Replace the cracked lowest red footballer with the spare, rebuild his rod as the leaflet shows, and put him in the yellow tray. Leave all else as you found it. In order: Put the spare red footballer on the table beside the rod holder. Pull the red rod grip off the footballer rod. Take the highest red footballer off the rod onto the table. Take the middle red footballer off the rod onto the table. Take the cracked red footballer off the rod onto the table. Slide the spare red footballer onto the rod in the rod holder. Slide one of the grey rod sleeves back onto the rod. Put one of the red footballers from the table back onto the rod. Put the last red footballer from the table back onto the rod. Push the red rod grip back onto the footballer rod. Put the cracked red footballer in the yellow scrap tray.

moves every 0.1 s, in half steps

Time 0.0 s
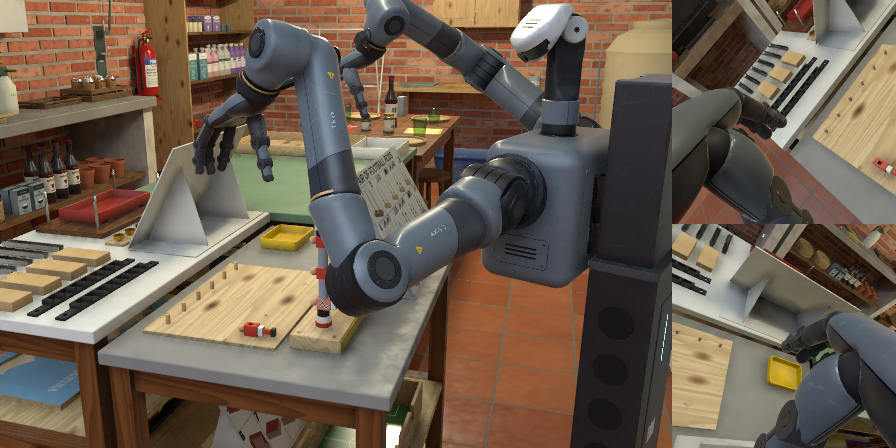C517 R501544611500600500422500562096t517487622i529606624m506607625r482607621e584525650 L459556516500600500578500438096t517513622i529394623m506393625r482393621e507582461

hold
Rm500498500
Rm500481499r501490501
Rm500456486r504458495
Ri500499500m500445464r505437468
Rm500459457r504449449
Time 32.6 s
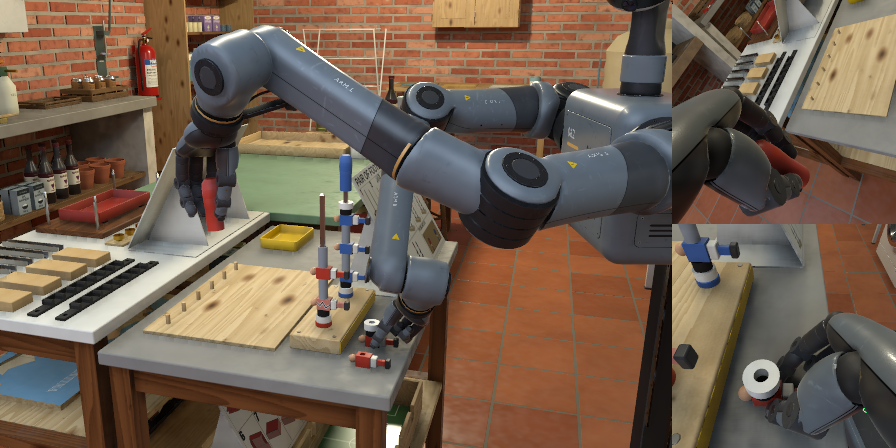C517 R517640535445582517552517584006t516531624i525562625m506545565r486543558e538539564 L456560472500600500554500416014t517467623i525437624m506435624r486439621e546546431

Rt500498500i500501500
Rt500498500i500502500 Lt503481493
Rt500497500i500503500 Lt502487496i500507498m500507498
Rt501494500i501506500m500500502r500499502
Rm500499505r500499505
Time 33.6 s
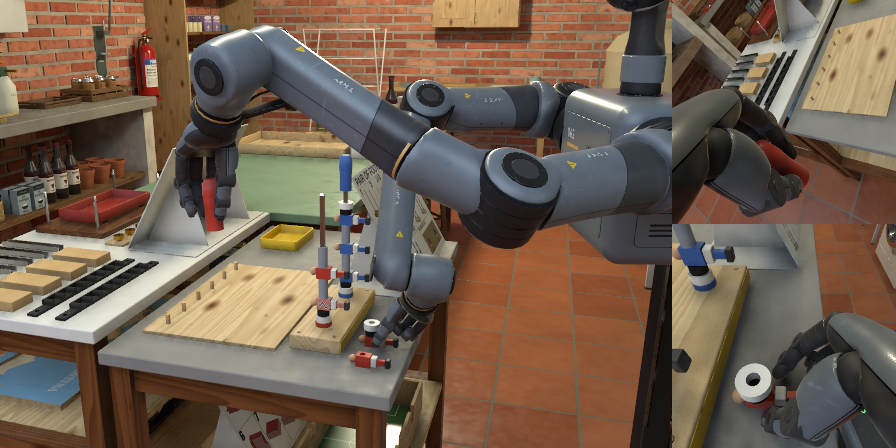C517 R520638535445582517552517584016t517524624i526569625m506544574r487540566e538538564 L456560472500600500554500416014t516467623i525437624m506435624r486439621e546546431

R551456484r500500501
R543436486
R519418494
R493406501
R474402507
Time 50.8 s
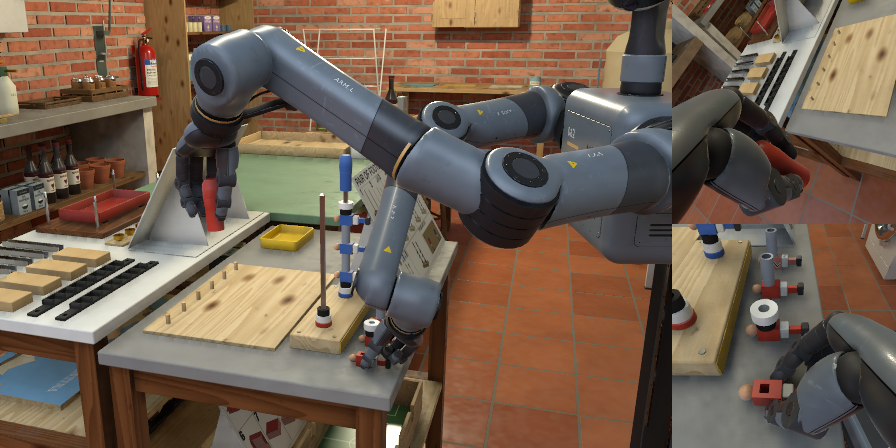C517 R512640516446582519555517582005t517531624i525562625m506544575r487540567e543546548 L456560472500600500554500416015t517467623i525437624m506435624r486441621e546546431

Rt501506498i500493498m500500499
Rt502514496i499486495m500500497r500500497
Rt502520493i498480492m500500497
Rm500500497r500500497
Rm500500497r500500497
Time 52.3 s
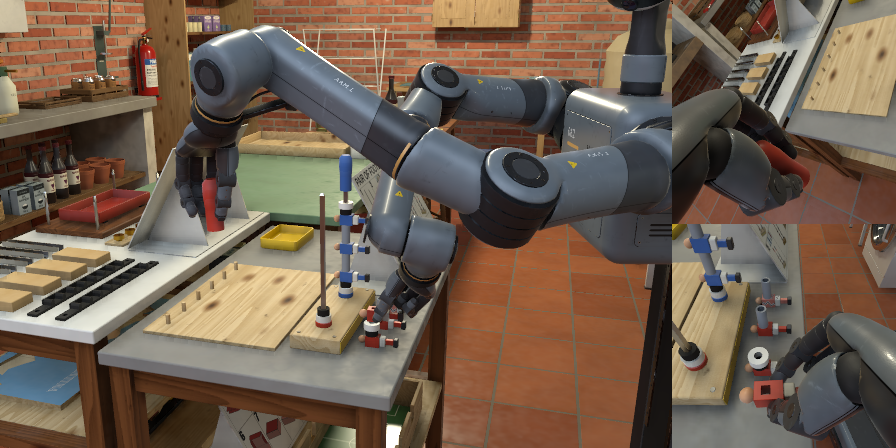C517 R517615516446582519555517582003t515533623i525560625m506545564r487542557e541528555 L456560472500600500554500416015t517467623i525437624m506435624r486441621e546546431

R500396530
R499396533502498501500
R499396533502498501500
R497396532e525428542
R488400536503498499500e535422536
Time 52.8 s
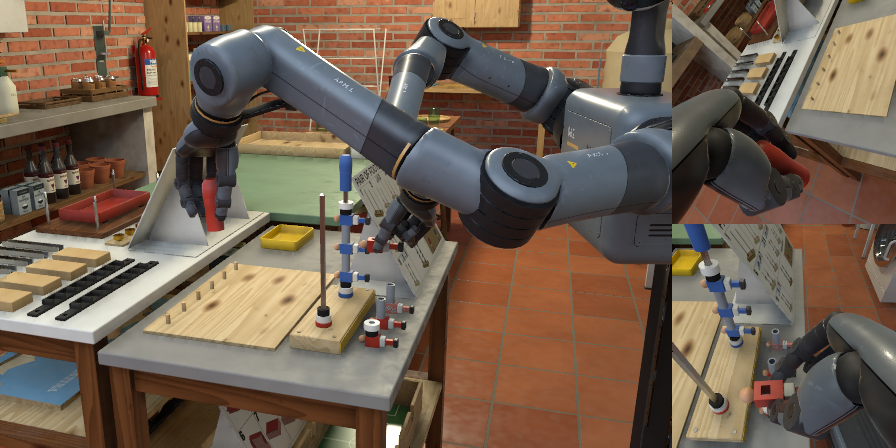C517 R517586524445582518553517583003t515533623i525560625m506545564r486542557e545508568 L456560472500600500554500416015t517467623i525437624m506435624r486441621e546546431

R478406543e539428538 Lt501488497
R466418548e538438536
R454434550500500500500e531456536
R455454544t506518494
R468476531
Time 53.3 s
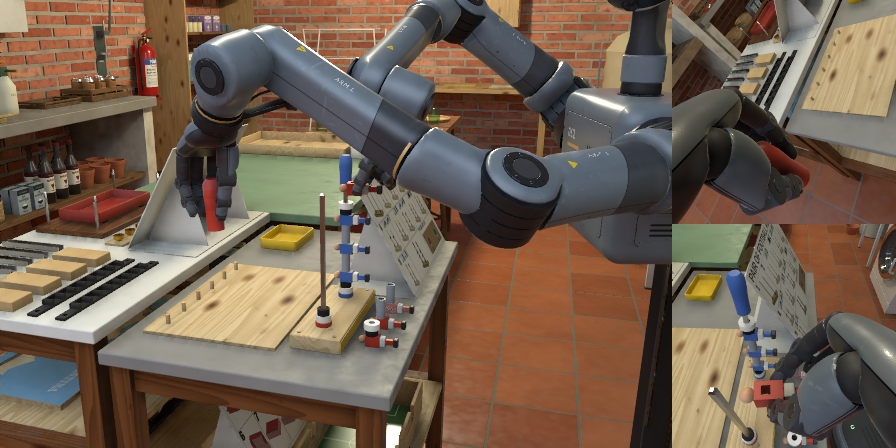C517 R508566537446582517552517584003t515533623i525560625m506545564r486542557e554494578 L456560472500600500554500416015t517467623i525437624m506435624r486441621e546546431

R483488516 Lt501489497
R494496503 Li500506498
Lt501490497
hold
Lm500505498
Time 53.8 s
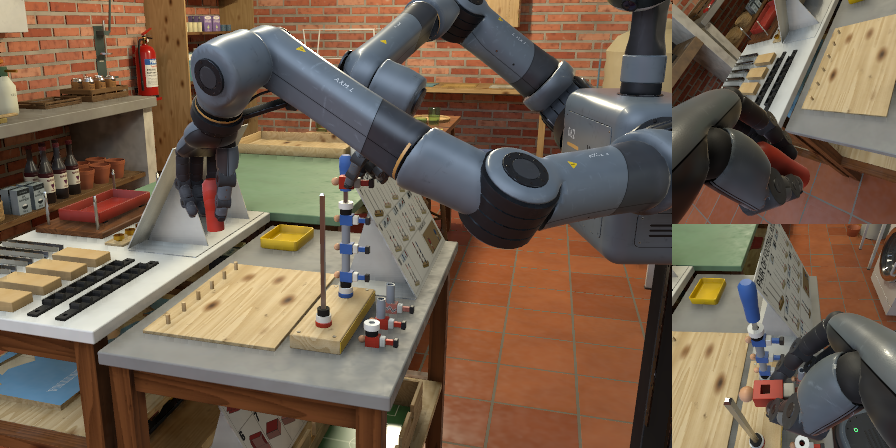C517 R505565538446582517552517584003t516533623i525560625m506545564r486542557e554494579 L456560472500600500554500416015t517468623i525437624m506436624r486441621e546546431

R492500503
R481500506500504500500
R468500510500508500500
R452500514498510499500
R458502512498508499500
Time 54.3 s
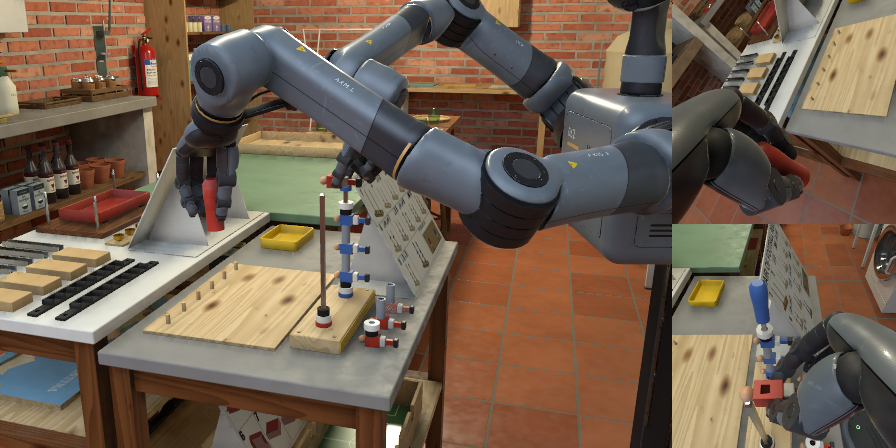C517 R500565540447582519555517582003t516533623i525560625m506545564r486542557e552496578 L456560472500600500554500416015t517468623i525437624m506436624r486441621e546546431

R474508507500506500500
R489510503
R497510501
R500512500
R502514501
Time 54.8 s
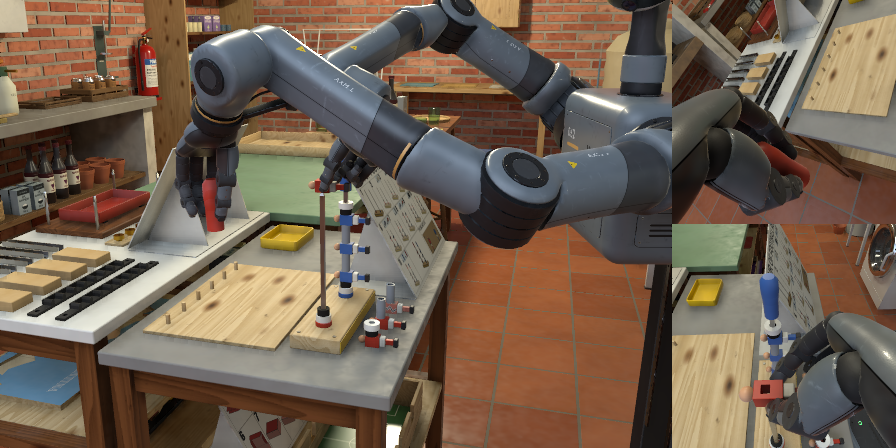C517 R495568542448583521558517579003t516533623i525560625m506545564r486542557e550499577 L456560472500600500554500416015t517468623i525437624m506436624r486441621e546546431

R501516503 Lt502489496
R500518500
R500530500
R502542501 Lt502487496i500507498m500506498
R502558501t506518494 Lt502485496
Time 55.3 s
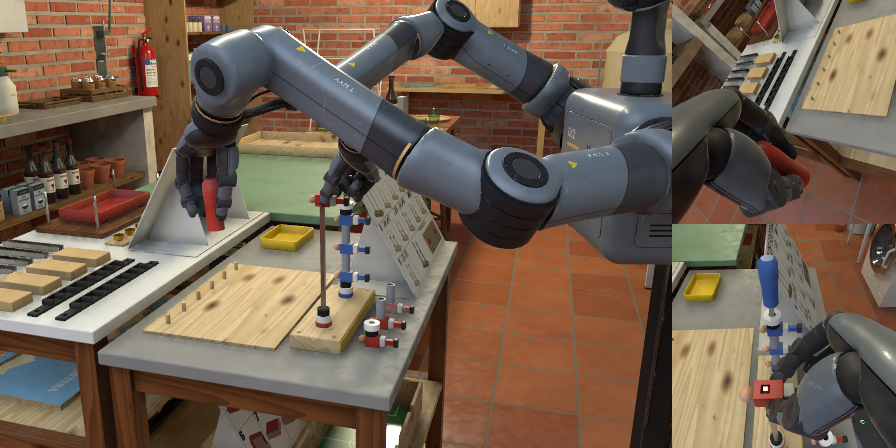C517 R495575542447582521558517579003t516533623i525560625m506545564r486542557e548502576 L456560472500600500554500416015t517468623i525437624m506436624r486441621e546546431

R500574500 Li500508498
R500586500
R502588501e483536485
R502586501
R502584501 Lt501488496i500507498
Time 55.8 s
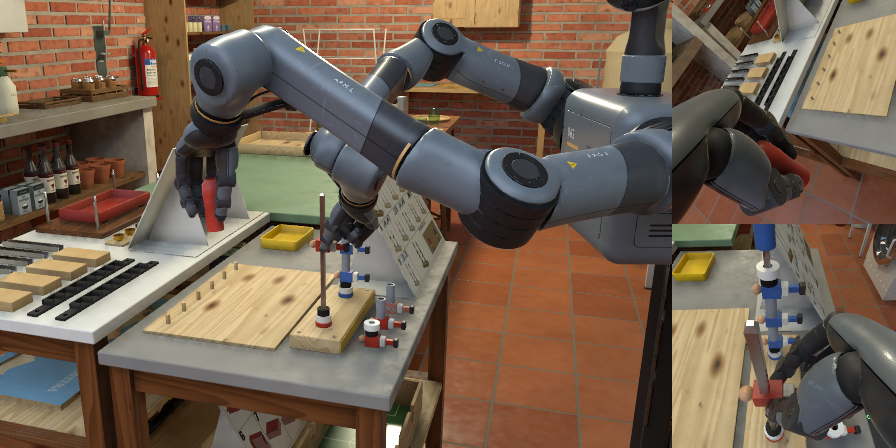C517 R495598542447582522558517579003t517532623i525560625m506545564r486542557e543512572 L456560472500600500554500416014t517467623i525437624m506435624r486441621e546546431

R502586501
R502586501 Lt501489497
R502578501 Li500506498
R502566501
R502546501
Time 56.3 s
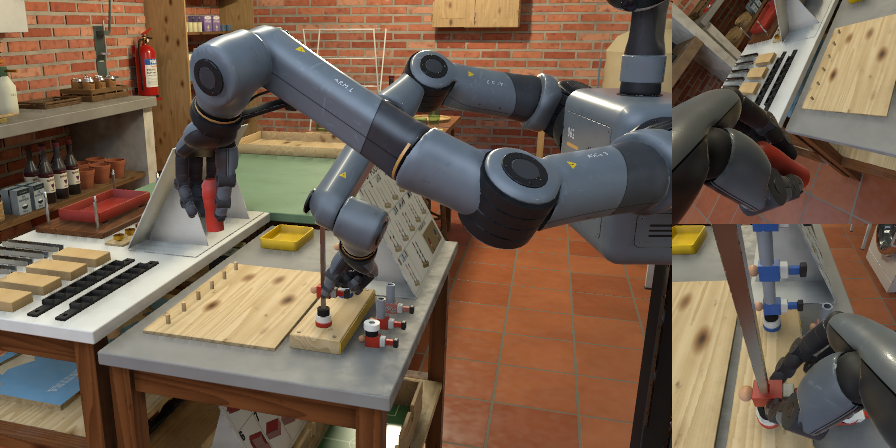C517 R495620542448582522558516579003t517532623i525560625m506545564r486542557e539526568 L456560472500600500554500416015t517468623i525437624m506436624r486441621e546546431

R502528501497500501500t505518494
R502516501t502509498i499491497
Rt500499500i500501500
R500502500
Rt500499500i500502500
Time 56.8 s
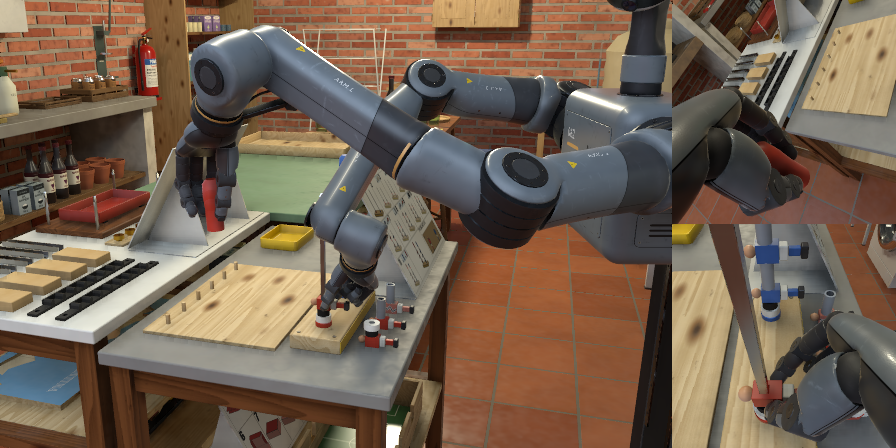C517 R495624542447582521558517579007t516530623i525561625m506545564r486542557e539529568 L456560472500600500554500416015t517468623i525437624m506436624r486441621e546546431

Rt500499500i500502500
Rt500497500i500503500
Rt501493500i501507500m500499505r500499504
Rm500500506r500498506
Rt500496500m500500506r500498507
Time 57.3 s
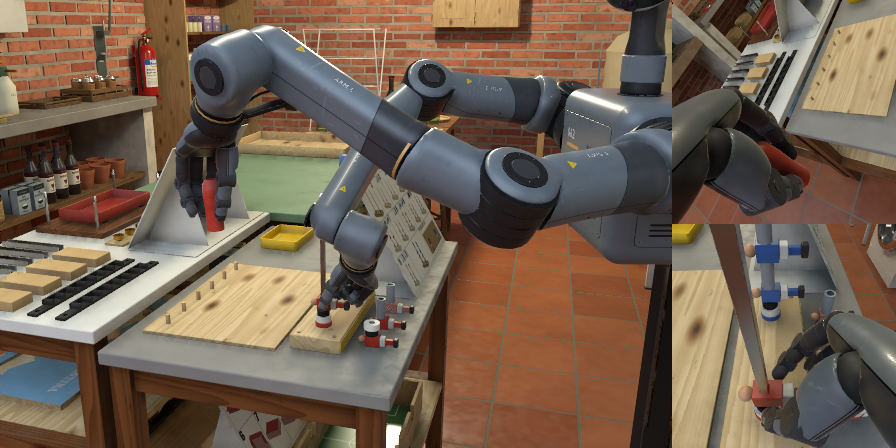C517 R495624542447582521558518579016t517524624i525569625m506544568r487541561e539529568 L456560472500600500554500416015t517468623i525437624m506436624r486441621e546546431

Rt500499500m500500506r500499505
R505494498m500499505r500500504
R514488494
R532478490m500500502
R551468484
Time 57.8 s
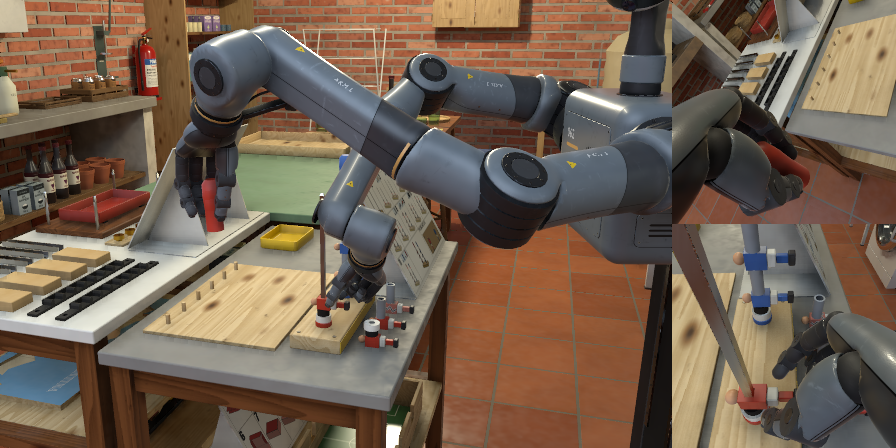C517 R500621540447582521558518579017t517523624i526569625m506544574r487540566e539527568 L456560472500600500554500416015t517468623i525437624m506436624r486441621e546546431

R569468489501498498500
R586478500501496498500
R593488517502496501500
R591496534502496501500
R578500554501496498500e509468530
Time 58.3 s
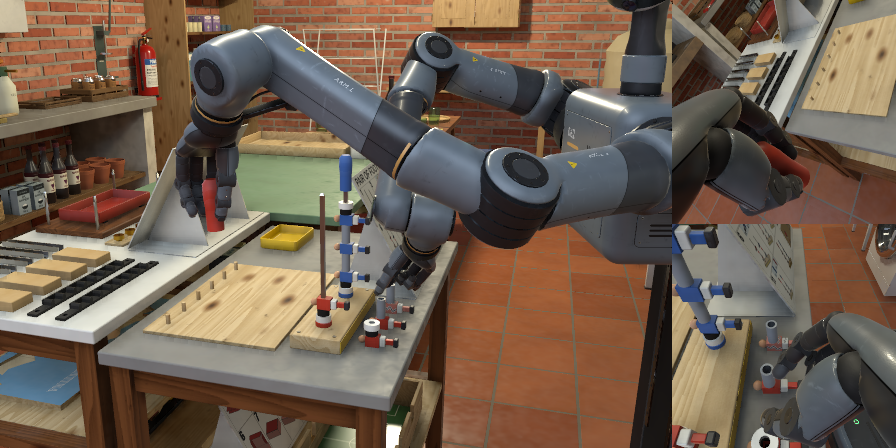C517 R523616544446582519555517582017t517523624i526569625m506544575r487540566e541517572 L456560472500600500554500416015t517468623i525437624m506436624r486441621e546546431

R564500572501496498500
R551500583500496500500
R541500589500496500500
R534502581
R530502563503500499500
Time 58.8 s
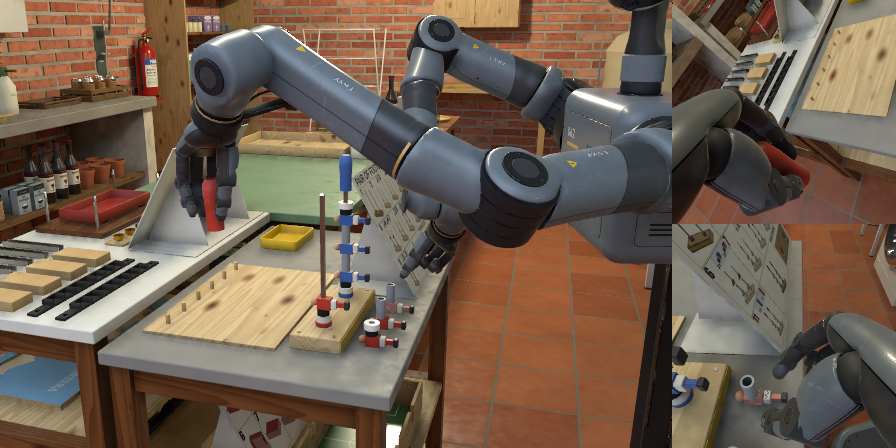C517 R535617566445582517552518584017t517523624i526569625m506544575r487540566e545509586 L456560473500600500554500416015t517468623i525437624m506436624r486441621e546546431

R518510543503500499500
R500526530
R490534520
R486528510
R490516506
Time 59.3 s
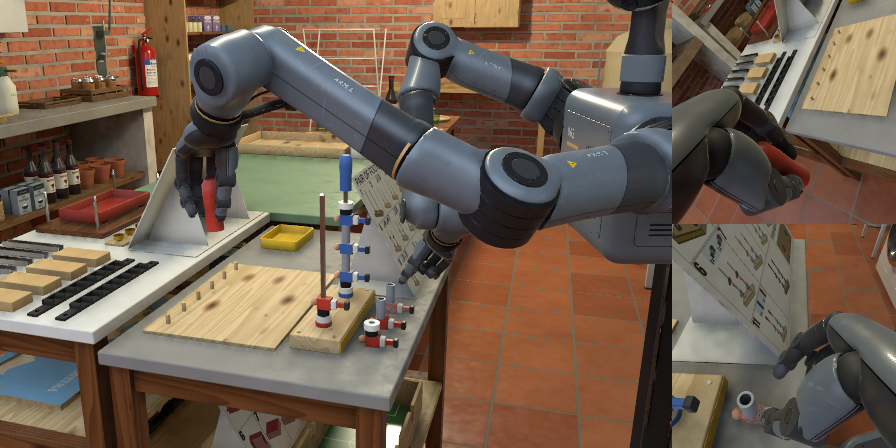C517 R534623572445582518552517584017t517523624i526569625m506544575r487540566e544512589 L456560472500600500554500416015t517468623i525437624m506436624r486441621e546546431

R497506501
hold
hold
R499500502
R492508503
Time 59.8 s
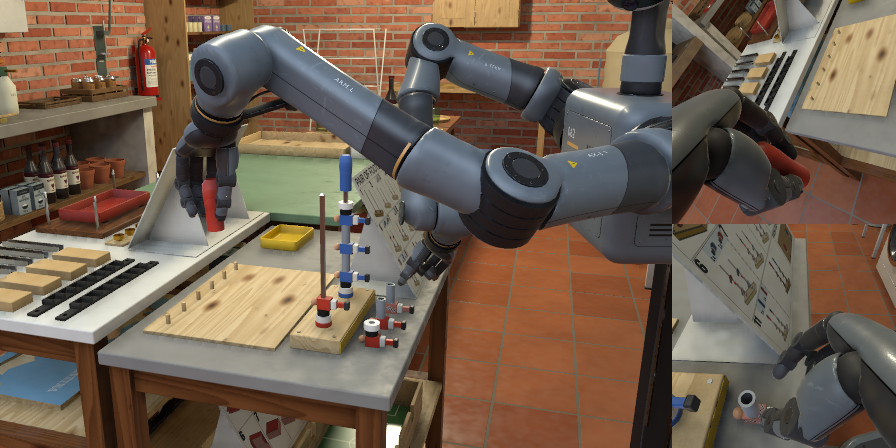C517 R534624572445582518552517584017t517523624i526569625m506544575r487540566e544513589 L456560472500600500554500416015t517468623i525437624m506436624r486441621e546546431

R484516505t500502500i500498500
R477524506t500504499i500497499m500500499
R473528509t500501500i500499500m500500501
R477524509t500503500i500498500m500500499
R483516507t500500501i500500501m500500501
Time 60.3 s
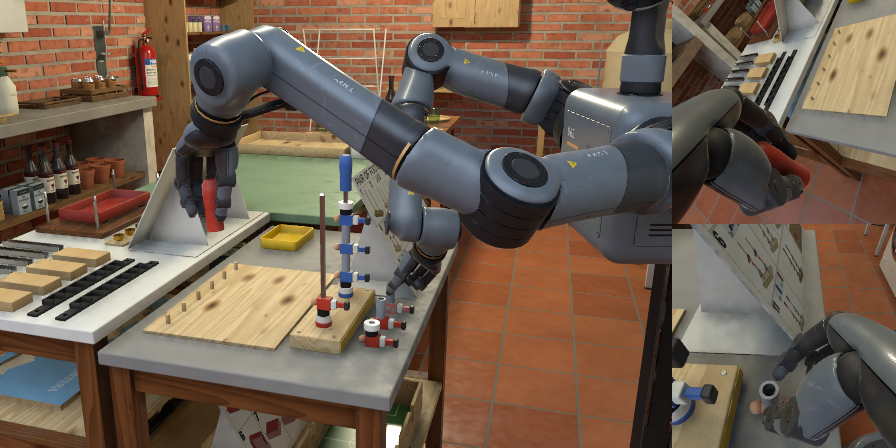C517 R528630574445582518552516584013t517526623i525567625m506544575r487540566e542518589 L456560472500600500554500416015t517468623i525437624m506436624r486441621e546546431

R492510503t500506500i500494500
R497506501t500504500i500493500
Rt500505500
Rt500504500i500495500
Rt500502499i500498499m500500499
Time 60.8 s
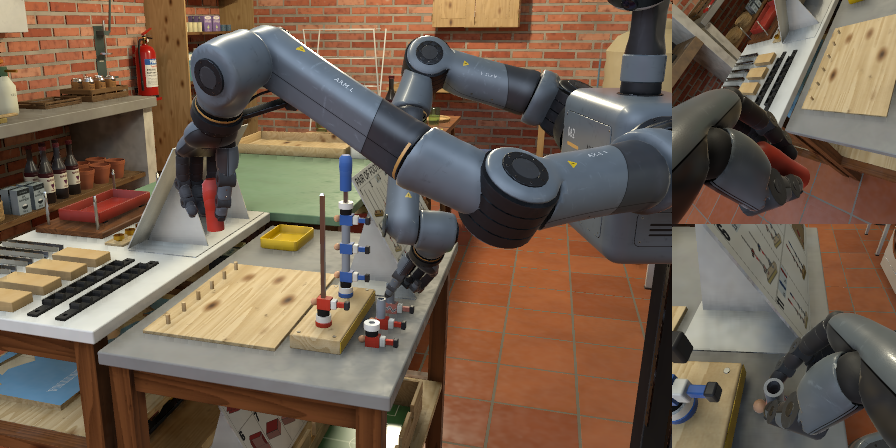C517 R527631574445582518552516584005t517531624i525561625m506544575r487540566e542519589 L456560472500600500554500416015t517468623i525437624m506436624r486441621e546546431

Rt500504498i499495498m500500497r500500498
Rr500500497
Rt501506499i500494499m500500497
Rm500500497r500500497
Rm500500497r500500497
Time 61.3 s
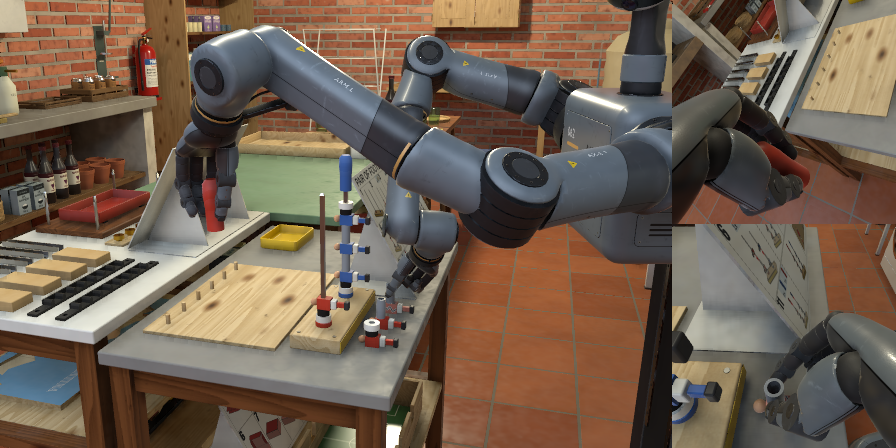C517 R527631574445582518552517584004t516531623i525560625m506544571r487540562e542519589 L456560472500600500554500416015t517468623i525437624m506436624r486441621e546546431

R501498498m500500497
R501488498
R503474499m500500498r500501499
R510452498
R518432496
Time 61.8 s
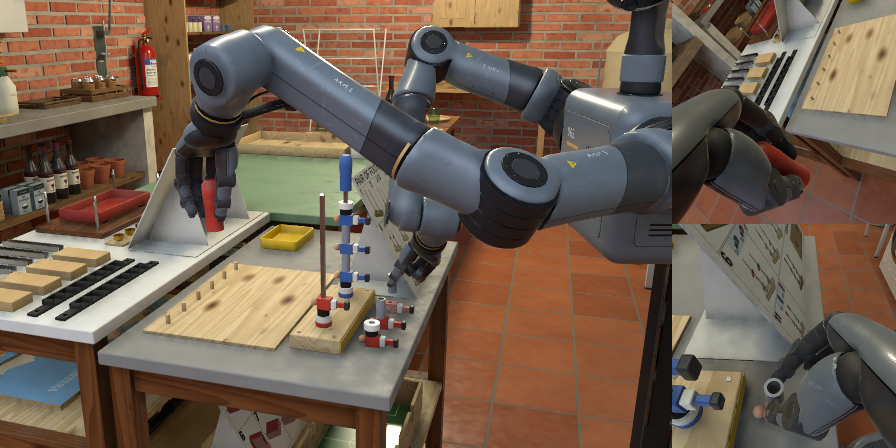C517 R528625574445582517552517584004t516531623i525560625m506544568r487541560e544514591 L456560472500600500554500416015t517468623i525437624m506436624r486441621e546546431

R519414490
R515404481e540432514
R504402471
R493404462
R484406458
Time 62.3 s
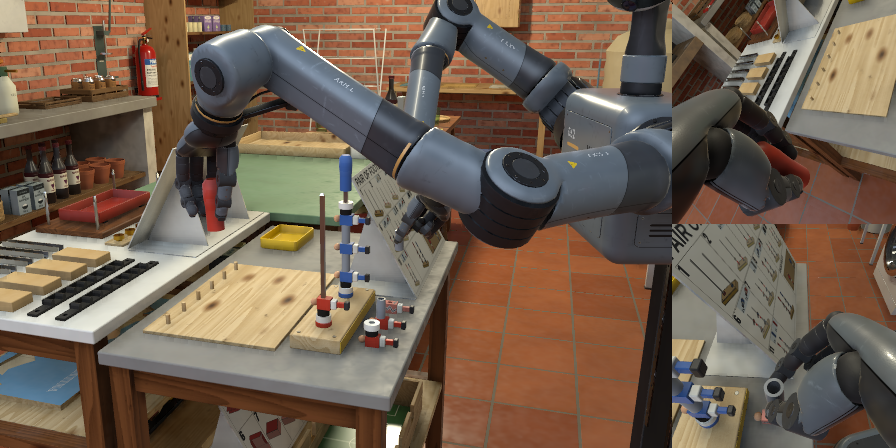C517 R530600567445582517552517584004t516531623i525560625m506544568r487541560e554498595 L456560472500600500554500416015t517468623i525437624m506436624r486441621e546546431

R480408456
R479408453
R478408452
R467414451e517472475
R452424450
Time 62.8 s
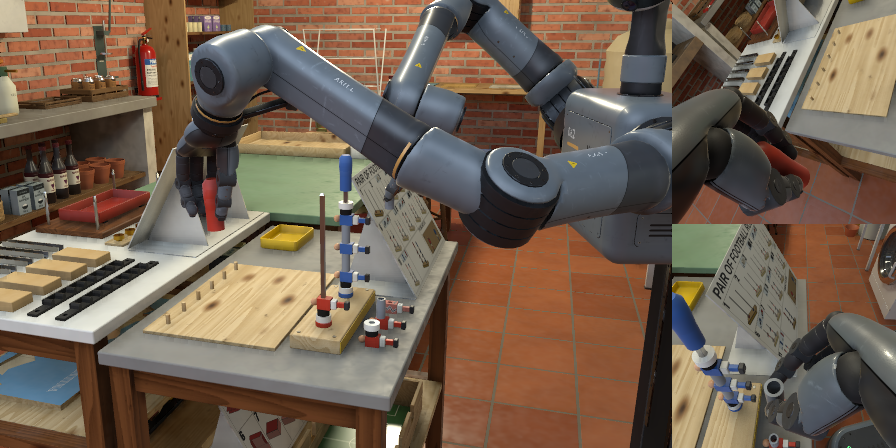C517 R523573553446582517552517584004t516531623i525560625m506544568r487541560e560489592 L456560472500600500554500416015t517468623i525437624m506436624r486441621e546546431

R435438448
R424452451
R421466457
R427476462
R446484474
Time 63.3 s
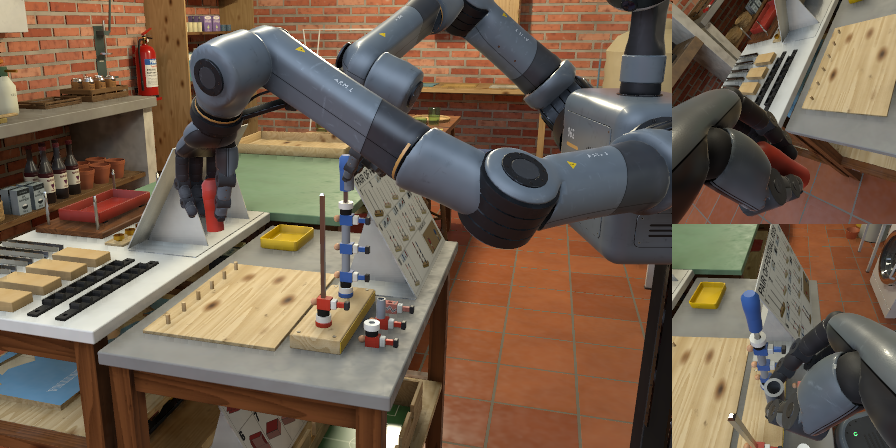C517 R503562541446583518552516584004t516531623i525560625m506544568r487541560e556491581 L456560472500600500554500416015t517468623i525437624m506436624r486441621e546546431

R467490485
R485496494
R496500498t503505499m500500499r500500499 Lt502488496m500505498
R500500500
hold
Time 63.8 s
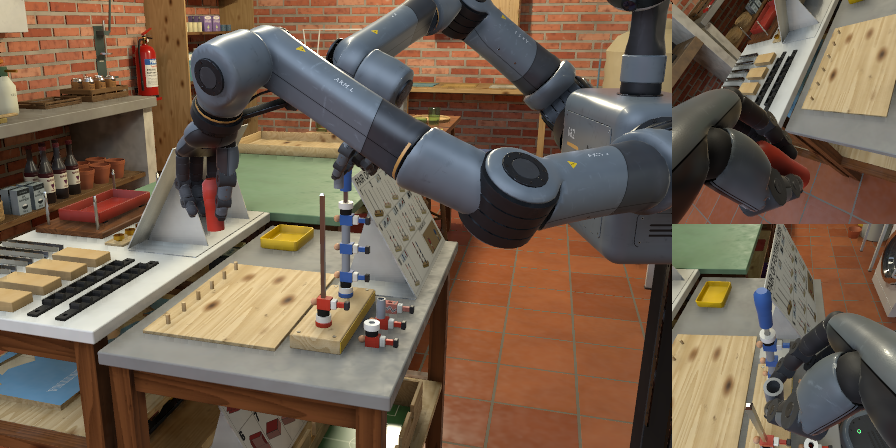C517 R500561540446582517552517584004t518531624i525560625m506544567r487541559e555492578 L456560472500600500554500416015t517468623i525437624m506435624r486441621e546546431

R499500502
R489500503502500501500 Lt502487496i500507498m500506498
R477500509
R468502510504500502500
R465504511
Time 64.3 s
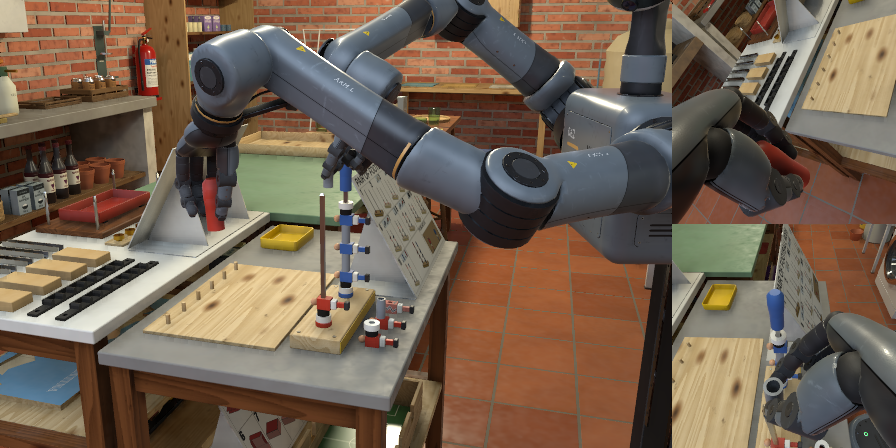C517 R495562542445581519552515584004t518531624i525560625m506544567r487541559e554493577 L456560472500600500554500416015t517467623i525437624m506435624r486441621e546546431

R477508509503500499500
R492512503t500505499i499494498
R500514500
R502512501
R502512501
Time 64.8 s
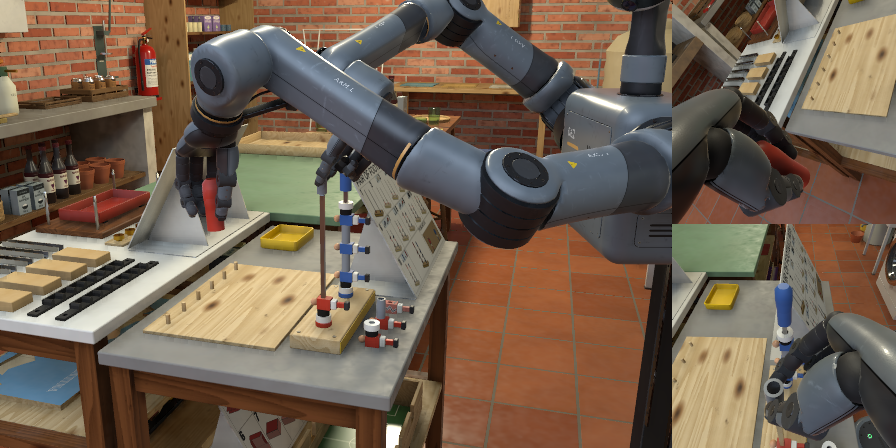C517 R493565542445581520552514584004t517531624i525560625m506544567r487541559e552495576 L456560472500600500554500416015t517467623i525437624m506435624r486441621e546546431

R500516500
R500522500
R500530500e495506493
R503550499
R503566499
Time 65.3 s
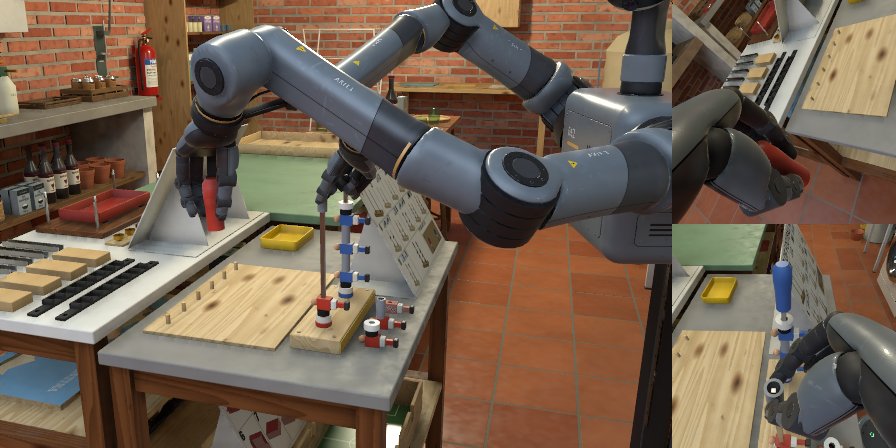C517 R493575542445581520552514584004t517531624i525560625m506544567r487541559e550498575 L456560472500600500554500416015t517467623i525437624m506435624r486441621e546546431

R500578500
R500584500
R500586500
R502586501
R502584501
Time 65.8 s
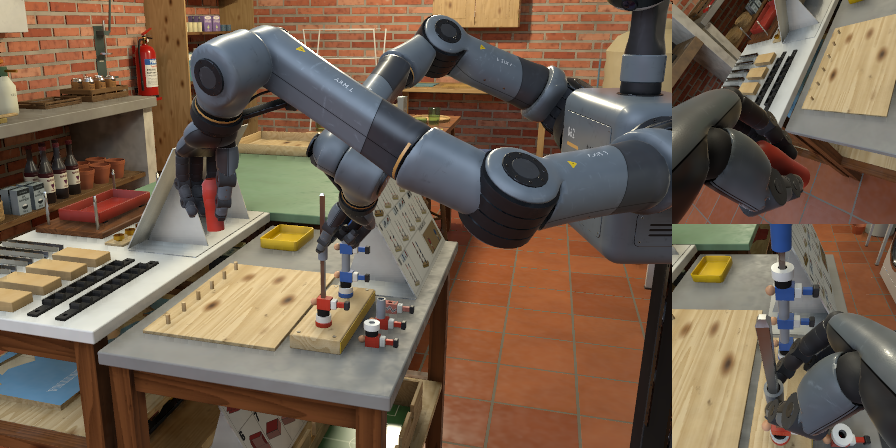C517 R493598543445581520552514584004t517531624i525560625m506544567r487541559e544509571 L456560472500600500554500416015t517467623i525437624m506435624r486441621e546546431

R502582501
R501572498
R501560498
R502540501
R502522501t502504499i500496498
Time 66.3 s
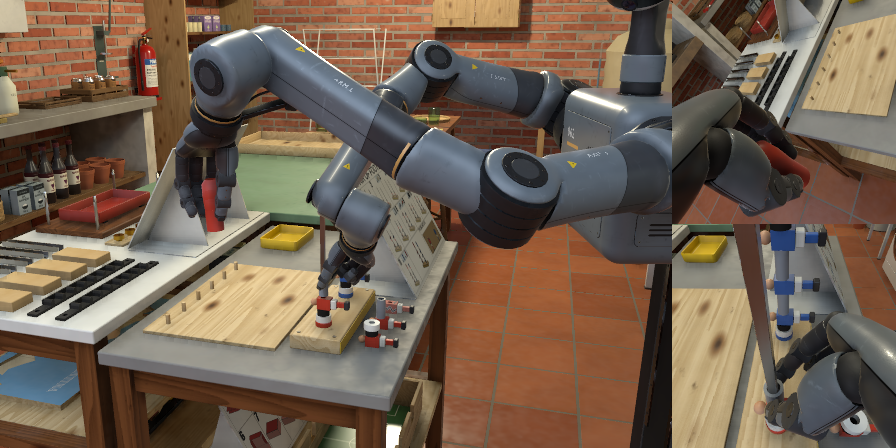C517 R493614542445581520552514584004t517531624i525560625m506544567r487541559e540520568 L456560472500600500554500416015t517467623i525437624m506435624r486441621e546546431

R502510501t501501500i500499500
Rt500499500i500501500
Ri500501500
R500500500t499498500i500502500
Rt499497500i500502500
Rt500494500i501506500m500500501r500500501
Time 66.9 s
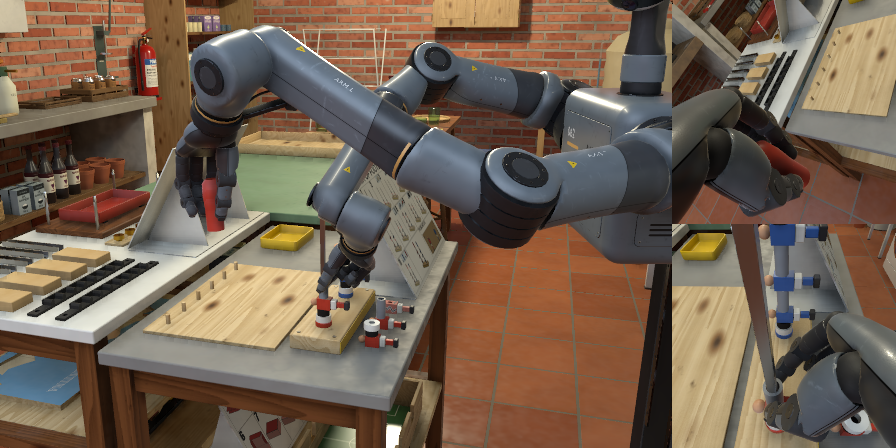C517 R493615543445581520552514584008t516529624i525563625m506544567r487541559e540521567 L456560472500600500554500416015t517467623i525437624m506435624r486441621e546546431

Ri501507500m500500504r500499504
Rm500500506r500499505
Rm500500506r500499505
R503498499m500500504
R511492497r500500502
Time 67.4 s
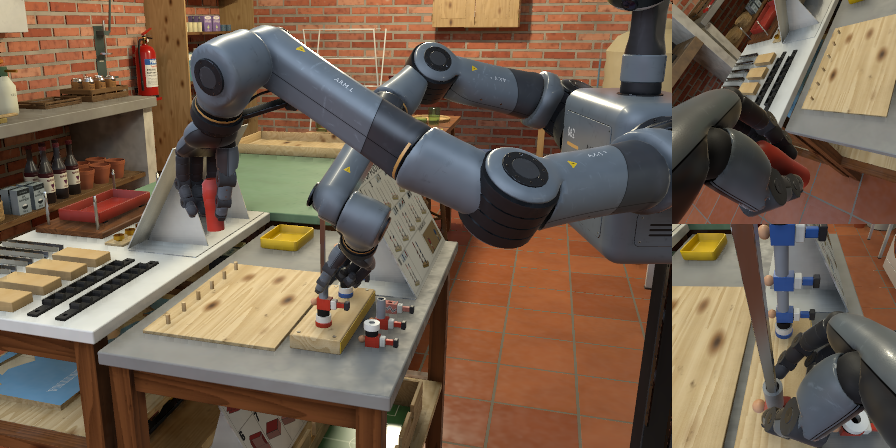C517 R493615542445581520552514584016t517524624i526569625m506544573r487540565e540521567 L456560472500600500554500416015t517467623i525437624m506435624r486441621e546546431

R523484491m500500501
R545474487r500500501e510470498 Lt501487496i500507498
R566470485e513460500
R582488493498500499500e512468504
R592514505
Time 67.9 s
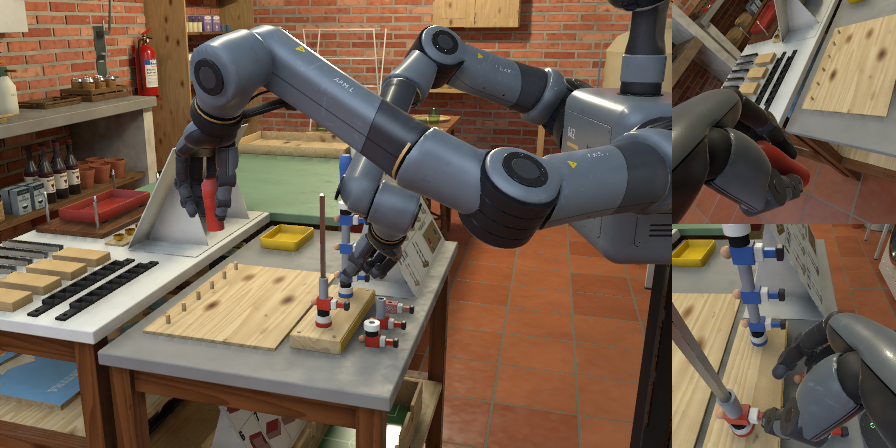C517 R507610540445581519551515584017t517523624i526569625m506544574r487540566e543514568 L456560472500600500554500416015t517467623i525437624m506435624r486441621e546546431

R593532517498502499500
R591542525496502498500
R584548534
R569552540498500499500
R539558538
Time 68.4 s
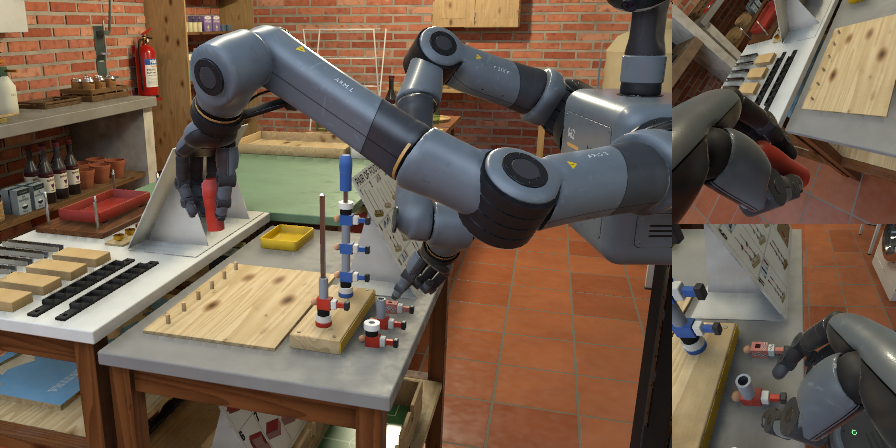C517 R529620546445582518552516584017t517523624i526569625m506544574r487540566e542515570 L456560472500600500554500416015t517467623i525437624m506435624r486441621e546546431

R510558532
R493546521
R488530510
R494514503
R497504501
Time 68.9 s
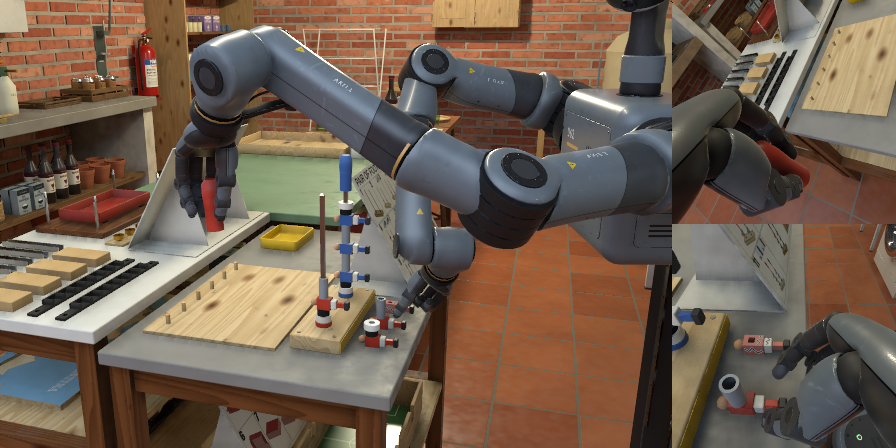C517 R530632552445582518552516584017t517523624i526569625m506544574r487540566e540522570 L456560472500600500554500416015t517467623i525437624m506435624r486441621e546546431

hold
hold
R492508503
R484516505t500501500i500498500
R477524509
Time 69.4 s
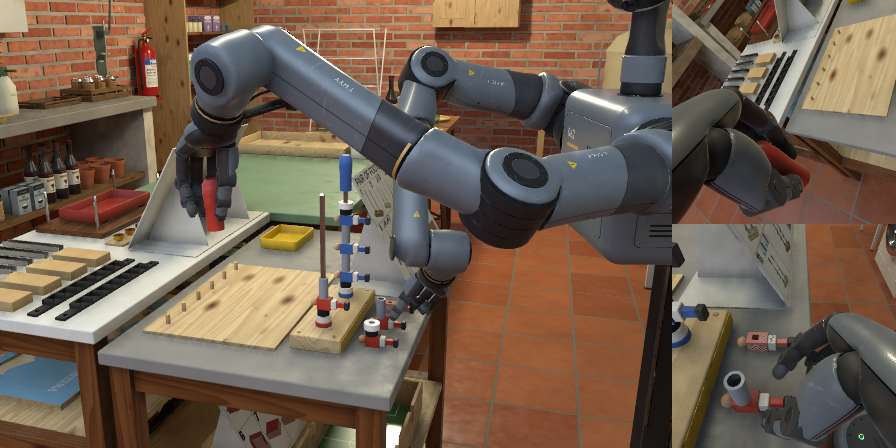C517 R528634553446582518552516584016t517524624i526569625m506544574r487540566e539524570 L456560472500600500554500416015t517467623i525437624m506435624r486441621e546546431

R472528510
R476524508t500501500
R483518507t500503500i500496500
R491510504t500509500i499494500
Rt500510500i499494500
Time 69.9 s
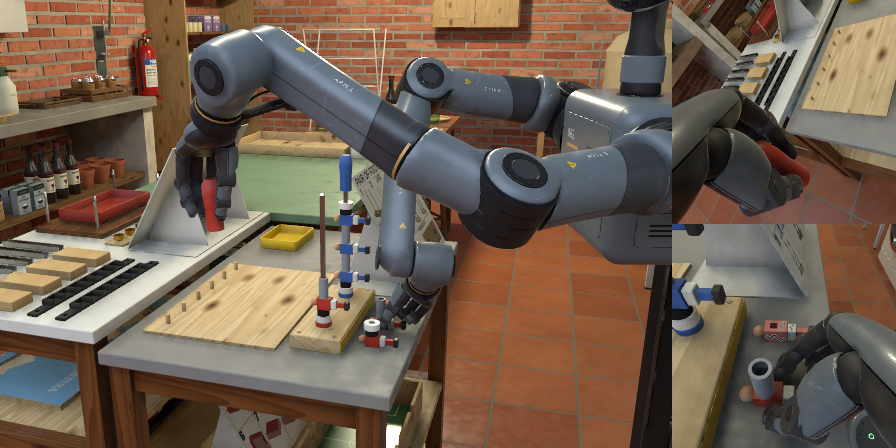C517 R523640555446582518552516584010t517528624i525564625m506544574r487540566e538528570 L456560472500600500554500416015t517467623i525437624m506435624r486441621e546546431

R501502498t500505500i499494500
Rt500500499i500497499
Rt501507498i499490497m500500499r500500499
R500500500t502515495i499485494m500500497r500500497
Rt503521493i499482492
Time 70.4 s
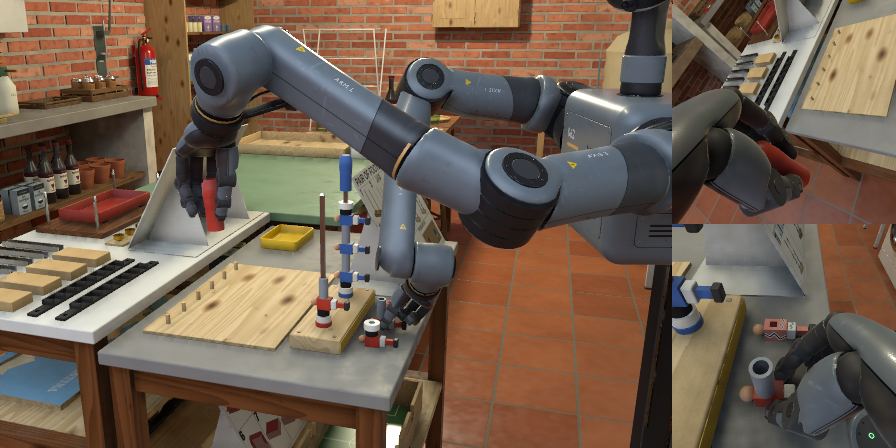C517 R523640555445582518552516584004t516532623i525560625m506544573r487540565e538528570 L456560472500600500554500416015t517467623i525437624m506435624r486441621e546546431

Rt503520493m500500497r500500497
Ri499482492m500500497r500500497
Rm500500497r500500497
R502498501t505519494m500500497r500500497
R502488501
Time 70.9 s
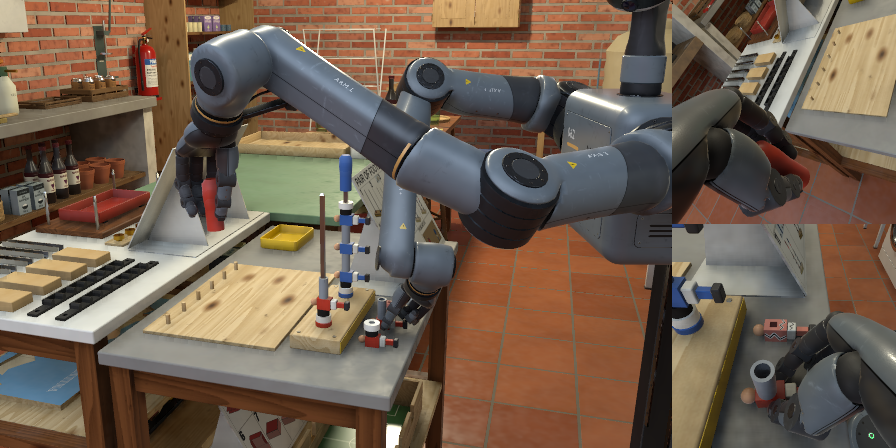C517 R523640555445582518552516584002t514533623i525560624m506544568r487540560e539528570 L456560472500600500554500416015t517467623i525437624m506435624r486441621e546546431

R503474499m500500497r500501497
R511450497
R519426494t506519494m500500497
R519408490m500501498r500501499e521426516
R514398487
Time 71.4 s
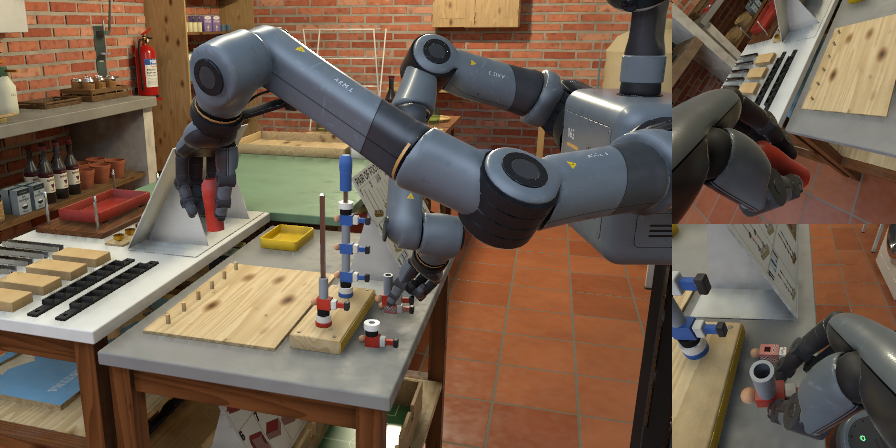C517 R526624553445582517552517584003t515533623i525560624m506544564r487541557e542515574 L456560472500600500554500416015t517467623i525437624m506435624r486441621e546546431

R503396481
R492396476
R484396474
R481398472
R481398472
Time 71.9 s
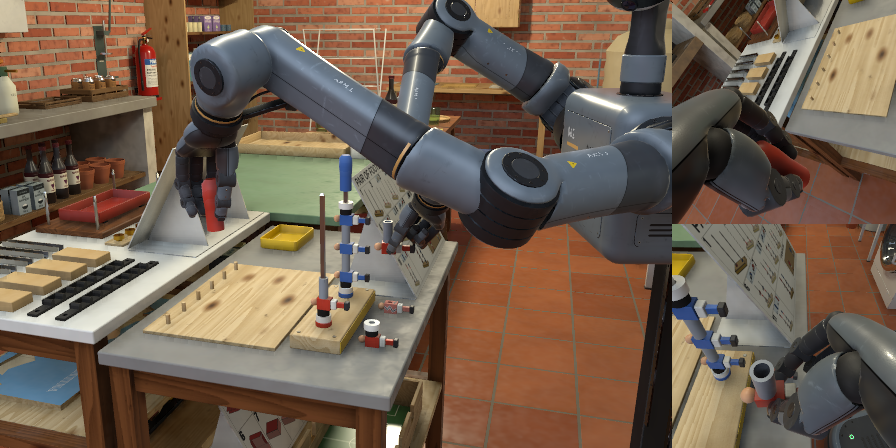C517 R524595547446582517552517584003t515533623i525560624m506545564r487542557e550499579 L456560472500600500554500416015t517467623i525437624m506435624r486441621e546546431

R479398471
R466402474e528464499
R452410475
R439424479
R433442485
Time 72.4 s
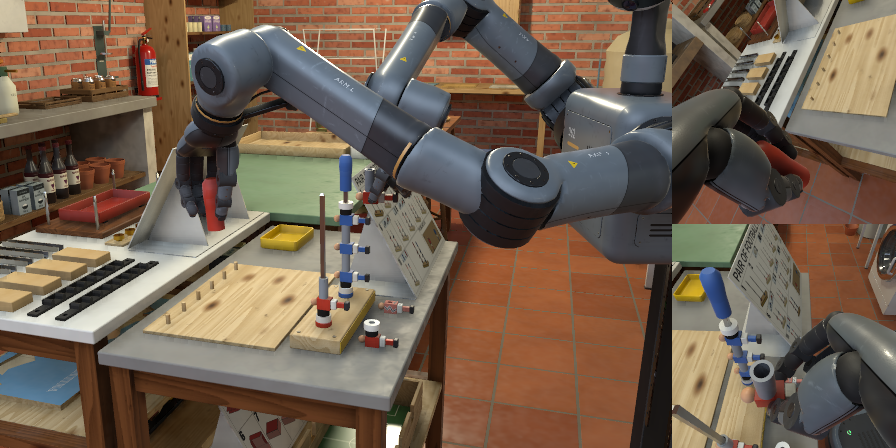C517 R514570540446582517552517584003t515533623i525560624m506545564r487542557e556491579 L456560472500600500554500416015t517467623i525437624m506435624r486441621e546546431

R446464492
R464480495
R483492498t507519493m500500499r500501499
hold
hold
